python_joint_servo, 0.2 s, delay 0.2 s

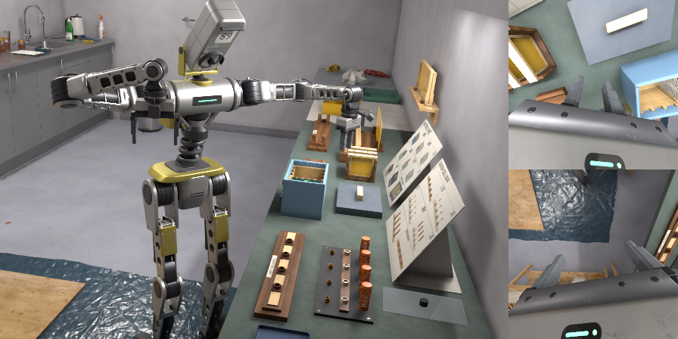R joints 128 71 -100 119 -66 107 -100, 330 -300 328, 0 0 -100, 49 87 0, 110. L joints 110 105 -101 103 -93 99 13, 281 541 190, 1 0 -100, 25 -97 0, 35. Torso joints 485. Base. Camera 1759 -954 810, -77 55 -34, 56 82 6
right.servo_j([2.235, 1.247, -1.742, 2.078, -1.153, 1.867, -1.752])
right.gripper.move(0.110)
left.servo_j([1.921, 1.834, -1.769, 1.805, -1.623, 1.723, 0.230])
left.gripper.move(0.035)
torso.move(0.485)
base.move(0.000, 0.000, 0.000)

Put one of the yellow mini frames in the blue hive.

left.servo_j([1.859, 1.862, -1.721, 1.487, -1.661, 1.687, 0.180])
left.gripper.move(0.039)
